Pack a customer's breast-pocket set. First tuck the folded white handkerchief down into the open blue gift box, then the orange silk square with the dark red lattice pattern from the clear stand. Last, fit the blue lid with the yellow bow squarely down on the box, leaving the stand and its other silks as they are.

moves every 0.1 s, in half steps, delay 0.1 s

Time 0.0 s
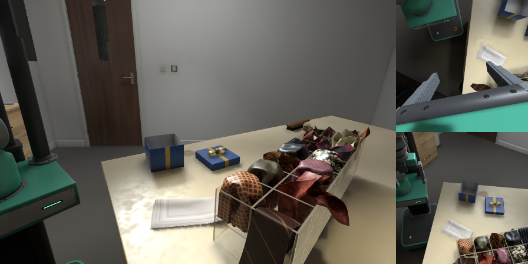C520 R440502357500600500568500573110e358471379

hold
R509510504500504500500
R526528508500510500500
R544550514500516500500
R559568520500524500496
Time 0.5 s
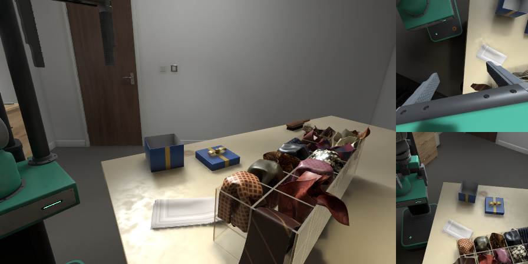C520 R445507358500600500573500569110e360471378

R569576524500528500500
R575582525501528498500
R576582524501528498500
R573582524500530497497
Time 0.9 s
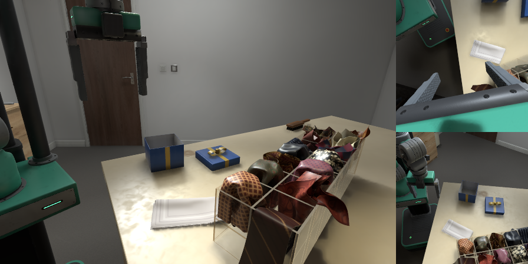C520 R460524363499600500585501552106e370473377

R575582525500530497500
R573582524500528497500
R573582524498530499500
R572584523501530498497
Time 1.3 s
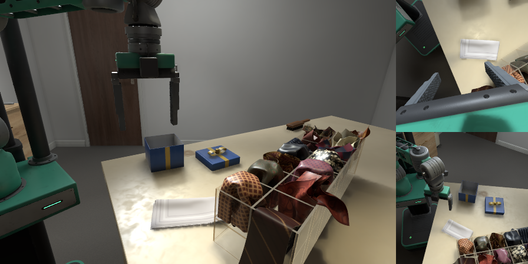C520 R475541369499600500594501533103e383478377

R567586520501532498500
R556588517500530497500
R546590515500522497500
R537592514
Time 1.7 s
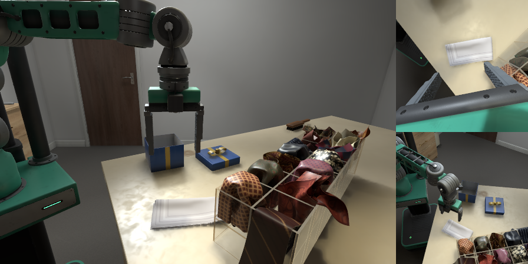C520 R487560373499600499599501513100e395485378

R527596507
R518598505
R510600502
R504600501
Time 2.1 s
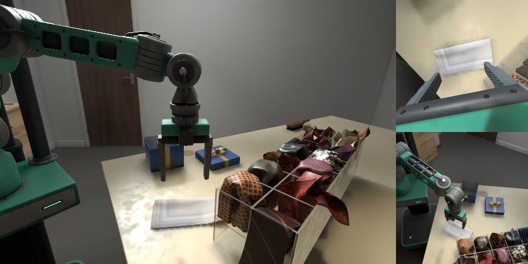C520 R491580374499600500599501512100e401490378

R501584498
R500560500
R500536500
R500514500
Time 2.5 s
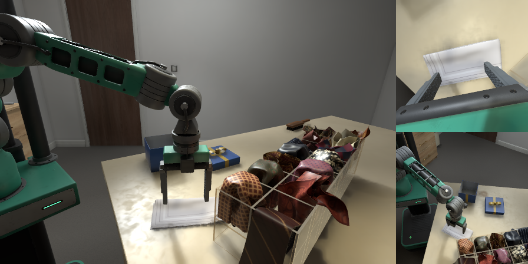C520 R491594374500600500599500512100e404494378

hold
hold
hold
R502504501
R503508502500502500500
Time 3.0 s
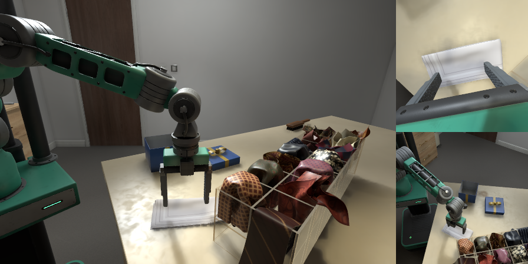C520 R491594374500600500599500512100e404494378

R504512505
R504510505
R505510506
R505510503
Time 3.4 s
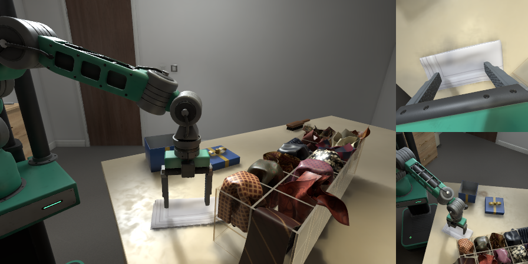C520 R492596375500600500599500511100e406495378

R502510501
R500510500
R500512500
R500512500
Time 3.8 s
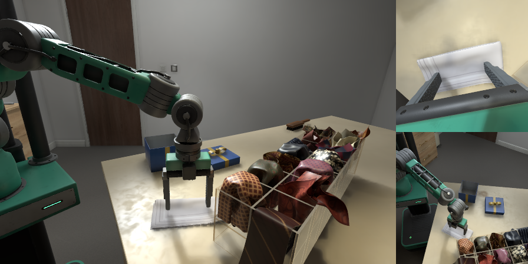C520 R493599375500600500599500511100e407496378

R500512500
R500512500
R500512500
R500510500
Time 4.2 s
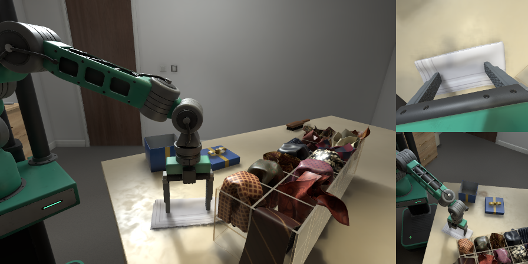C520 R493601375500600500599500511100e407497378

R500510500
R500512500
R500500500
hold
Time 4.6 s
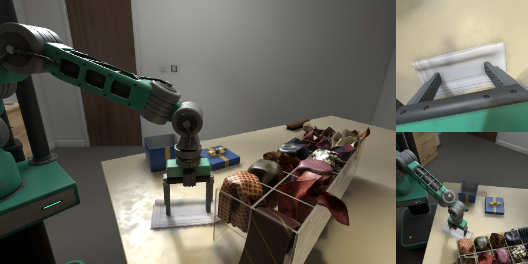C520 R493603375500600500599500511100e408497378

hold
hold
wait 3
R498506499
R498512499500500500490
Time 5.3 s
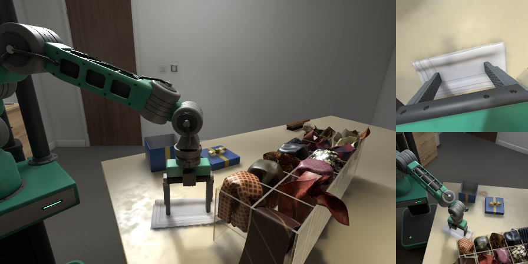C520 R493603375500600500599500511100e408497378

R498512499500500500490
R500510500500500500490
hold
R498510499500500500490
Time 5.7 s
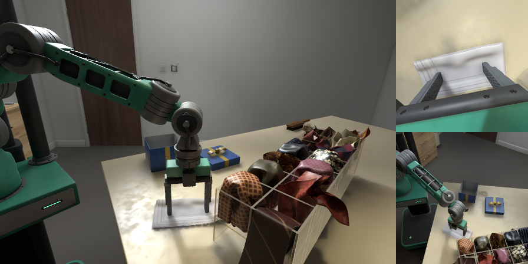C520 R493603375500600500599500511091e408497378

R498510499500500500490
R498510499500500500490
R500510500500500500490
hold
R499510502500500500490
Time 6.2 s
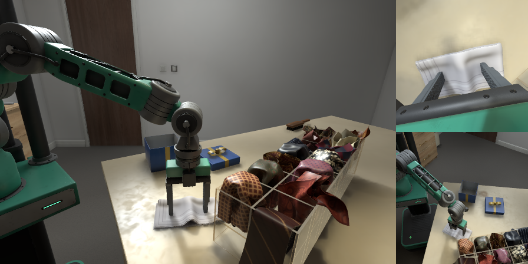C520 R493603375500600500599500511081e408497378

R497510500500500500490
R498512499500500500490
R500512500500500500490
R500510500500500500490
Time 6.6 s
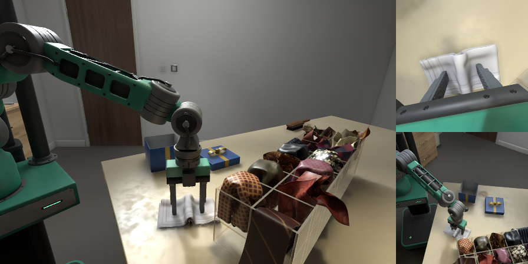C520 R493603375500600500599500511062e408497378

R498510499500500500490
R498512499500500500490
R500512500502500501490
R500510500502500501490
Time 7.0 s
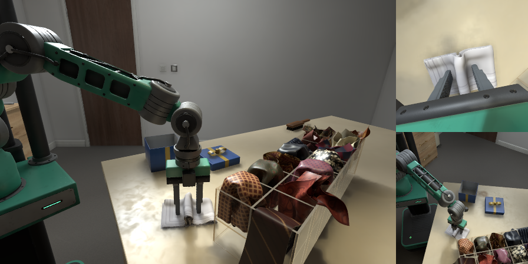C520 R493603375500600500599500511043e408497378

R497510500500500500490
R497512500500500500490
R497512500499500502490
R500512500499500502490
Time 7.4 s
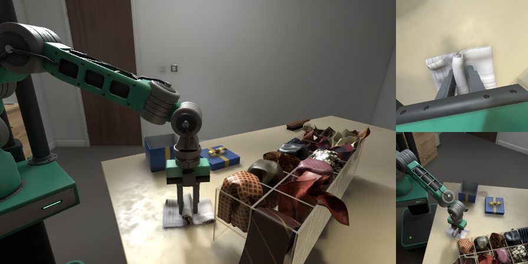C520 R493603375500600500599500511025e408497378

R497510500500500500490
R496512499502500501490
R496512499500500503492
R496512499500500503494
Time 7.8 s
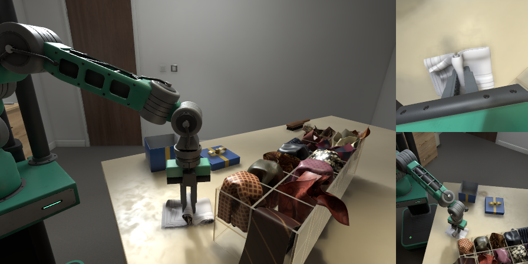C520 R493603375501600500599499511012e408497378

R496512499499500502494
R496514499499500502494
hold
hold
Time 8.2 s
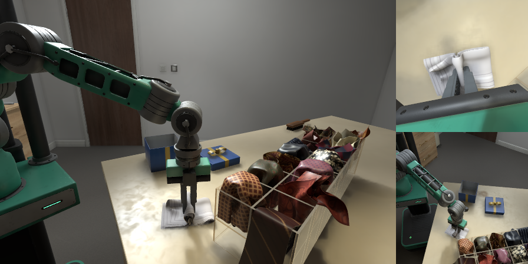C520 R493602375501600500599499511011e407497378

hold
R496490499
R496464499
R497430500502500501495
R500402500500500500495
R500390500500500500495
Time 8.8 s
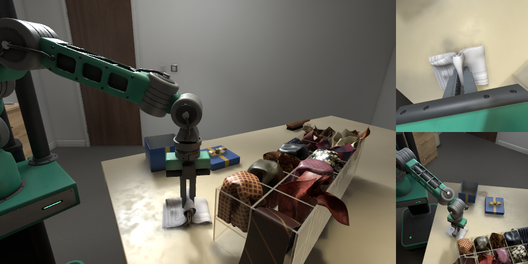C520 R493592375501600500599499511010e404493378

R500390500
R499390502
R497392508
R489398529
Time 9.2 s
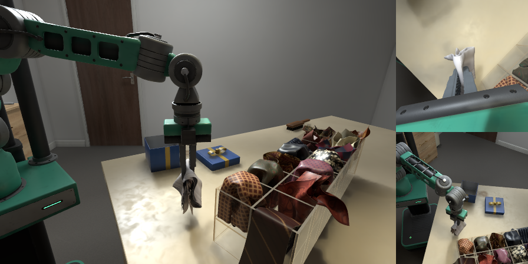C520 R492569375501600500599499511009e399488378

R479412551499496502500
R469442576499492502500
R464470594502488501500
R461490602502488501500
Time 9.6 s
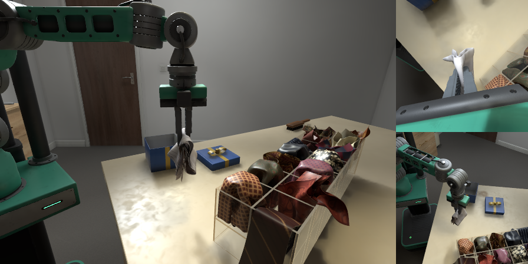C520 R487553388500600500599500515009e393483383

R459498601502488501500
R458502602500490500500
R458502605500490500500
R459502603502490501500
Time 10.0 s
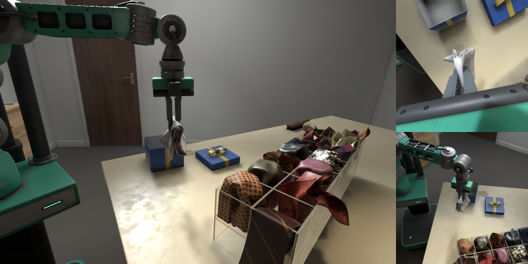C520 R479553410501600499597500523009e387481389

R461502602502488501500
R461502602502488501500
R459502603502490501500
R460502599502490501500
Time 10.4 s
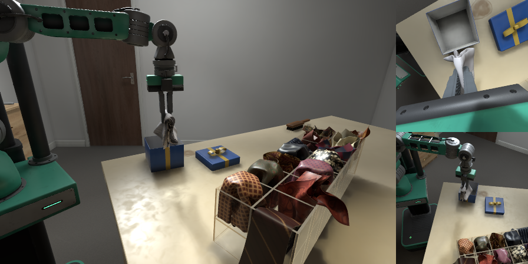C520 R470553431500600499595500531009e385481395

R463502591502490501500
R472502571500492500500
R481502548500494500500
R491500523
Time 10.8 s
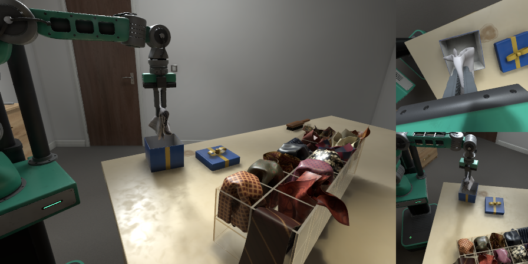C520 R463553449500600499593500537009e385482400

R497498508
hold
hold
hold
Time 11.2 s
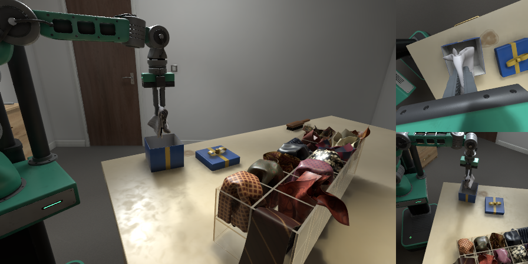C520 R463553451500600500593500538009e385482400

hold
hold
R506522499
R511546498
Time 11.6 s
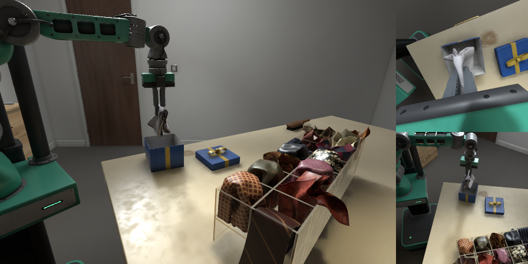C520 R463553450500600500593500538009e385482400

R511568498
R507576500
R502580501501500498500
R500582500
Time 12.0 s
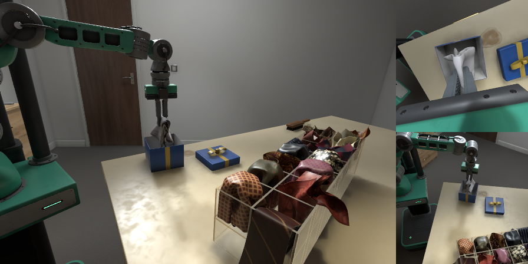C520 R465568450499600499593501538009e388485402

R500580500
R500578500
R498580499
R500576500
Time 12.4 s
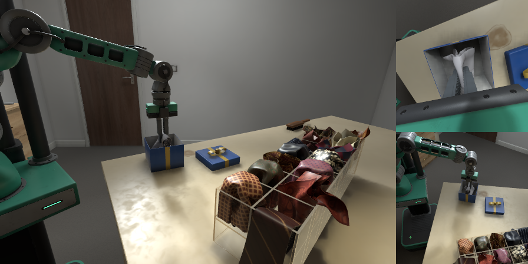C520 R465585450500600500593500538009e391488403

R500566500
R500548500501500498531
R498526499
hold
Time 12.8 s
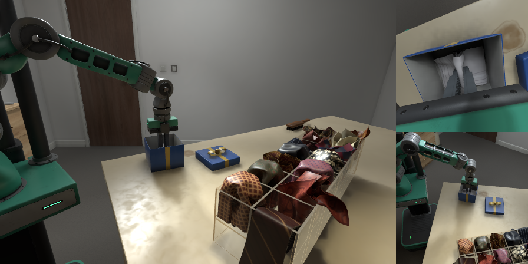C520 R465598450500600500593500538009e393491405

hold
hold
hold
hold
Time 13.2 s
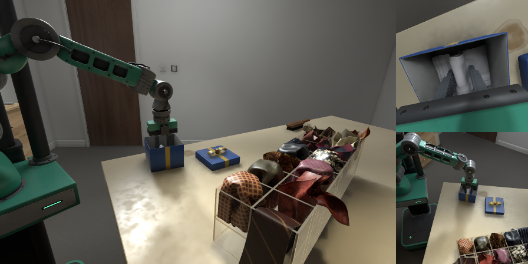C520 R465598450500600500593500538040e393491405

hold
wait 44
R500476500
R500448500
R500420500
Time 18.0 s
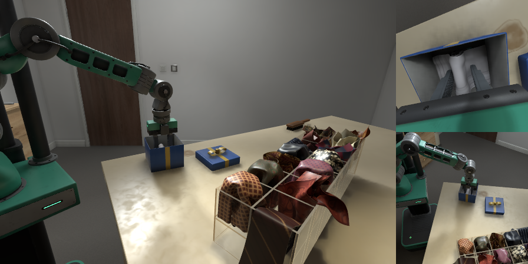C520 R465595450501600500593499538040e391489404

R501404498
R508394489499496502500
R514394473499490502500
R521400456499484502500
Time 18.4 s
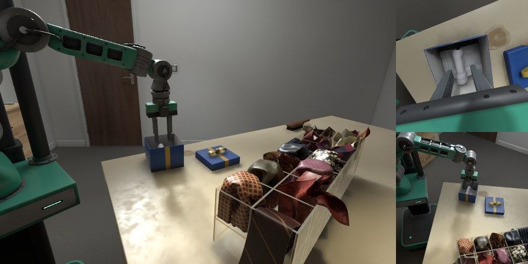C520 R466574449501600500592499539040e388484400

R527410443499480502500
R534420434500478500500
R538432424500478500504
R539452423501474496500
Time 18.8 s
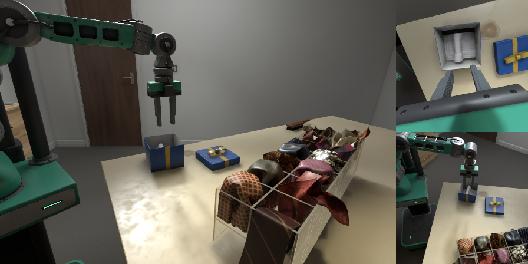C520 R472556436501600501585499552040e388482395

R541472424501470491508
R546484417501468488500
R551490406499466487504
R554494401498466486500
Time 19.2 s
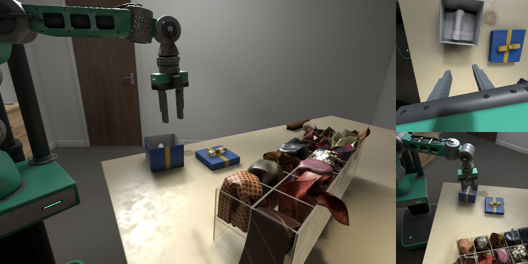C520 R481550419507600503571493570052e388481389

R554492401496468485505
R555490400494468484500
R555492397491468484504
R555494397489468485500
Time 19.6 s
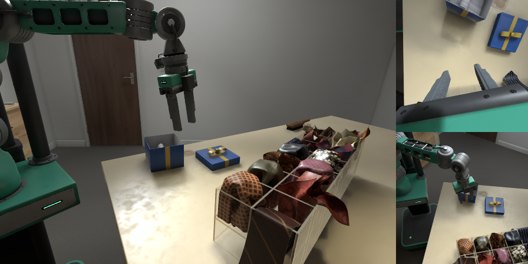C520 R493548398516599503551489585061e390481383

R554492401489468485504
R554492401486468485500
R553494403486470485500
R547500411486474488500
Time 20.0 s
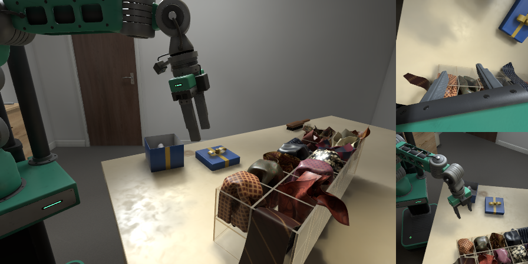C520 R504547377526597500529493595065e394483378

R546506417488480489500
R544516419491490491500
R543524418492498494503
R535526432493502495500
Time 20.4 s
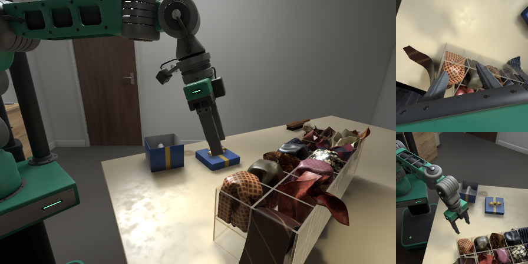C520 R513549359532595497517498599065e400488373

R525518454
R513508478
hold
hold
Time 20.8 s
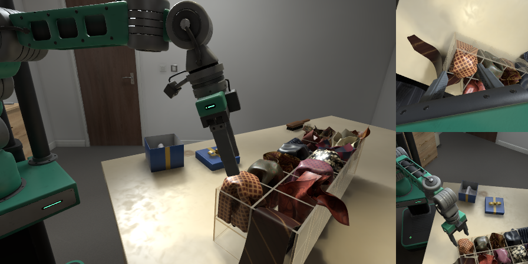C520 R518552351533594494517500599068e404491371

hold
hold
hold
R508518503
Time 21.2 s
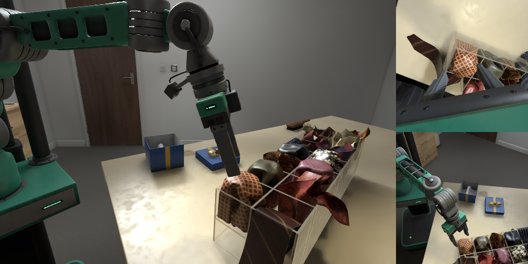C520 R518552351533594494517500598068e403491371

R515536506500498500500
R523550506
R522548503
R517544500
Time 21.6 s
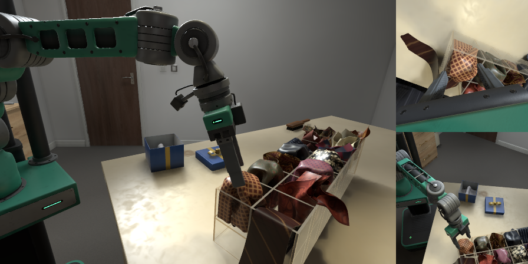C520 R522561352533594495516500599068e407495371

R514538498
R508522499
hold
hold
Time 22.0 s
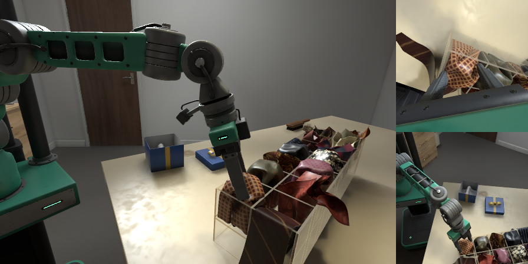C520 R524566352533594494517500599068e409497370

R500502500500500500460
R500502500500500500460
R500502500500500500460
R500502500501500498460
R502502501501500498490
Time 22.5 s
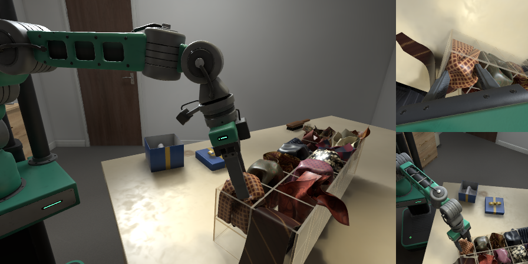C520 R523566351533594494517500599051e409497371

R500498500500500500490
R500498500500500500490
R500500500500500500490
R500500500500500500490
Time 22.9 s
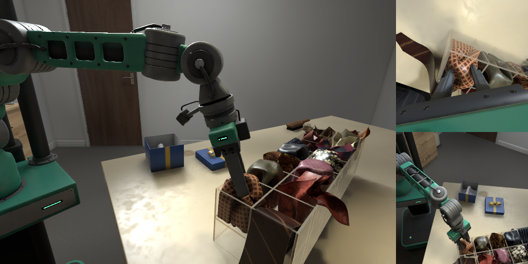C520 R524566352534594494517500599045e409497371

R500500500500500500490
R500500500500500500490
R498500499500500500490
R498498499500500500490
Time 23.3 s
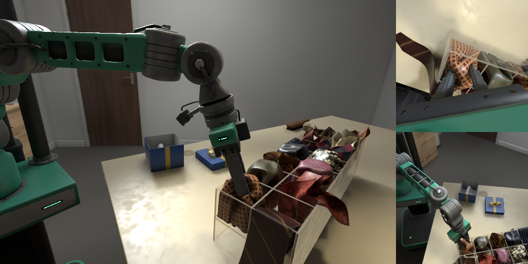C520 R524566352534594494517500599035e409497371

R500498500500500500490
R500500500500500500490
R500500500500500500490
R500500500500500500490
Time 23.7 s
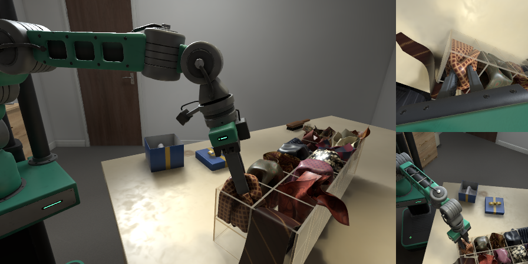C520 R524566351534594494517500599025e409496371

R500500500500500500490
R500500500500500500492
R500500500500500500493
hold
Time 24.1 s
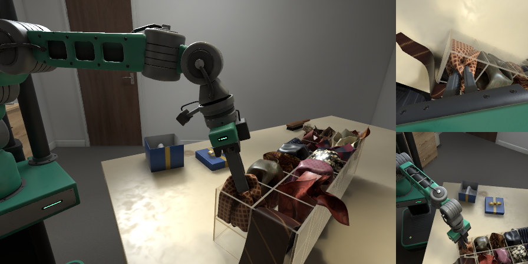C520 R524566351534594494517500599006e409497371

R500500500500500500495
hold
hold
hold
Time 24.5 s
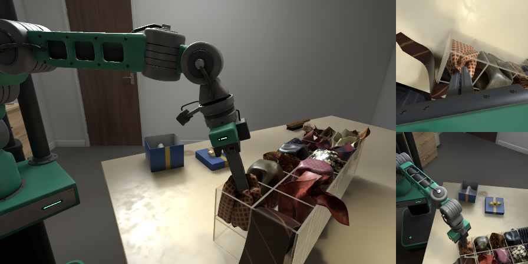C520 R524566351534594494517500599002e409497371

hold
R498476499
R497450500
R494422501500500497500
R492408501501500496500
R493392500499500494500
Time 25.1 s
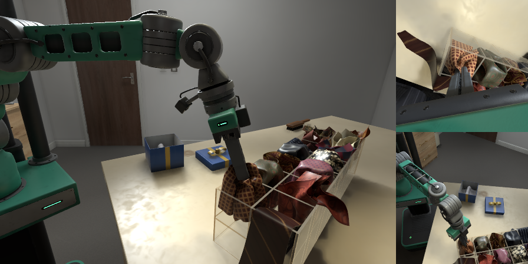C520 R523555352535593494517500599002e407493371

R492392501
R488400514500498497500
R483410527500494497500
R470434550498484503500
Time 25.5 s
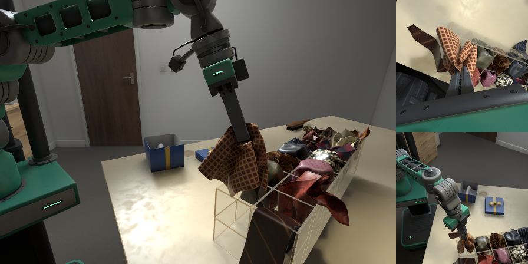C520 R521533353538592494516500599002e405490372

R462468569495474511500
R456492584494466513500
R449498594494464513500
R448500595496466512500
